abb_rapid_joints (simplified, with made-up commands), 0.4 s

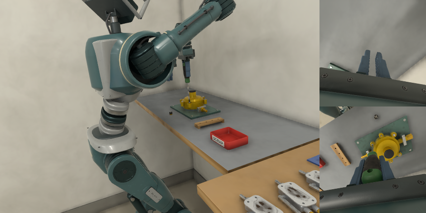R joints 119 8 -103 100 -63 78 104, 363 39 210, 2 -1 -100, 30 95 0, 31. L joints 92 68 -90 94 91 -92 131, 463 401 130, 0 0 -100, 96 27 0, 15. Torso joints 399. Base. Camera -234 -866 380, 41 87 -29, 88 -45 -11
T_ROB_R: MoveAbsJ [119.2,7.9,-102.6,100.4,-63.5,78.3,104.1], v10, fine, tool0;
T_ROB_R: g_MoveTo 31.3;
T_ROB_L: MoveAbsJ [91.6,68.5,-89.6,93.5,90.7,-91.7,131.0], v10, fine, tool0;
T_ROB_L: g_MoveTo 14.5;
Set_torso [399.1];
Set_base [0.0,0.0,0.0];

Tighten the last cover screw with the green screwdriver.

T_ROB_R: MoveAbsJ [121.3,7.4,-104.0,99.9,-61.2,77.5,120.1], v30, fine, tool0;
T_ROB_R: g_MoveTo 0.0;
T_ROB_L: MoveAbsJ [91.7,68.5,-89.6,93.6,90.7,-91.7,131.0], v10, fine, tool0;
